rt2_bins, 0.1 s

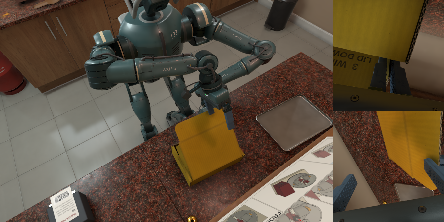R 514 48 248, 49 11 -86, -87 0 -49, 110. L 505 113 94, 98 3 -21, -3 100 -3, 8. Base. Camera 778 -242 849, -52 19 -84, 41 91 -5

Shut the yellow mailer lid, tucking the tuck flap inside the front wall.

0 128 128 128 128 128 128 0 128 128 128 128 128 128 212 128 128 128
